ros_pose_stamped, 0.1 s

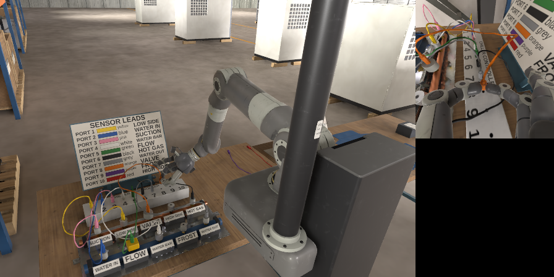R 700 125 105, 21 78 -59, 96 -27 -1, 6, tips 0 -18 158, 30 93 177, 0 12 161, -30 101 175. Base. Camera -367 541 898, 76 -47 -45, -51 -86 3
pose: {position: {x: 0.7004, y: 0.1248, z: 0.1047}, orientation: {x: -0.713, y: -0.538, z: -0.357, w: 0.276}}
gripper: {position: 0.0059}
thumb: {thumb_x: 0.0000, thumb_y: -0.0177, thumb_z: 0.1583}
index: {index_x: 0.0303, index_y: 0.0934, index_z: 0.1769}
middle: {middle_x: 0.0000, middle_y: 0.0115, middle_z: 0.1608}
ring: {ring_x: -0.0303, ring_y: 0.1010, ring_z: 0.1746}
base: {forward: 0.0000, left: 0.0000, turn_left: 0.000}

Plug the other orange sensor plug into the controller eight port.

pose: {position: {x: 0.7000, y: 0.1256, z: 0.0904}, orientation: {x: -0.712, y: -0.534, z: -0.360, w: 0.279}}
gripper: {position: 0.0000}
thumb: {thumb_x: 0.0000, thumb_y: -0.0096, thumb_z: 0.1537}
index: {index_x: 0.0303, index_y: 0.0933, index_z: 0.1770}
middle: {middle_x: 0.0000, middle_y: -0.0024, middle_z: 0.1518}
ring: {ring_x: -0.0303, ring_y: 0.1069, ring_z: 0.1705}
